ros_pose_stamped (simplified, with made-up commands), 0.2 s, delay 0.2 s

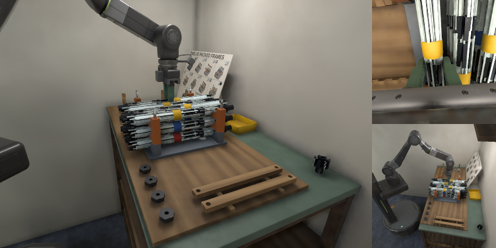R 538 -395 130, 0 0 -100, -70 -71 0, 31. Base. Camera -151 -734 343, 87 34 -37, 37 -93 1
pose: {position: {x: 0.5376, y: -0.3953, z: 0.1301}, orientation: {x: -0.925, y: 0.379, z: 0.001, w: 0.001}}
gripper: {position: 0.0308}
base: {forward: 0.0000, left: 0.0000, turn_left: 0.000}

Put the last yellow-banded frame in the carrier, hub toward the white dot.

pose: {position: {x: 0.5375, y: -0.3954, z: 0.1302}, orientation: {x: -0.927, y: 0.375, z: 0.001, w: 0.001}}
gripper: {position: 0.0458}
base: {forward: 0.0000, left: 0.0001, turn_left: 0.000}
